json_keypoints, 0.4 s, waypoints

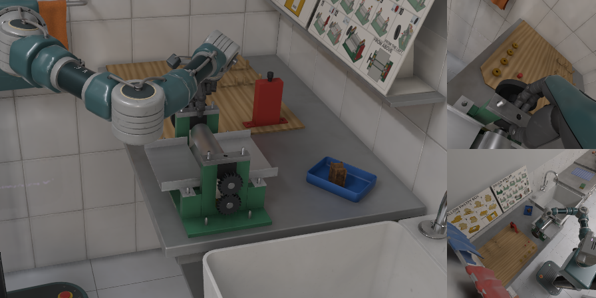R 466 -146 1014, 0 0 -100, 4 100 0, 25, tips 15 26 125, 24 66 125, 7 66 126, -10 43 56, -22 42 51. Base. Camera -19 -1477 1739, 33 79 -51, 93 -36 6
{"arm": {"points": [465.0, -145.5, 1133.6, 464.6, -168.5, 1013.7, 466.5, -123.1, 1013.5], "thumb": [14.8, 25.8, 124.7], "index": [24.0, 66.3, 125.3], "middle": [6.6, 66.2, 125.5], "ring": [-10.4, 42.7, 56.0], "little": [-22.0, 42.0, 50.8]}, "base": [0.0, 0.0, 0.000]}

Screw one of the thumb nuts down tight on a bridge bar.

{"arm": {"points": [465.0, -145.4, 1133.7, 464.4, -174.9, 1013.8, 466.8, -116.6, 1013.7], "thumb": [14.8, 19.8, 124.7], "index": [24.0, 73.6, 125.3], "middle": [6.6, 72.8, 125.5], "ring": [-10.4, 40.5, 62.2], "little": [-21.7, 39.6, 55.4]}, "base": [0.0, 0.1, 0.000]}
